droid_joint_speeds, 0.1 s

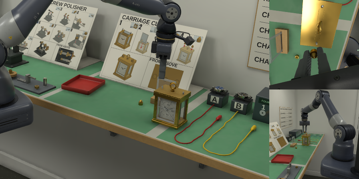R joints 31 50 56 -1 74 -159, 548 -299 169, -2 0 -100, -78 -62 1, 16. Torso joints 587. Camera -561 -1279 697, 66 66 -37, 72 -69 6

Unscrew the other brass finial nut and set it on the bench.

[-0.20, -0.06, 0.12, 0.00, -0.05, 1.66, 1.00, 0.000]
